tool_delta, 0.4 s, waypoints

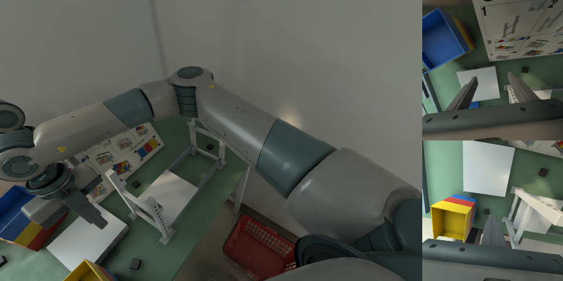R -292 494 185, 13 99 -7, 49 0 87, 0. L -460 505 318, 7 100 -3, 50 0 87, 80. Base. Head -26 45. Camera 700, 0 71 71, 100 0 0

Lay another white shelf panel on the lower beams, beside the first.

R516455587500498500500 L516422575500500498500 B500500500
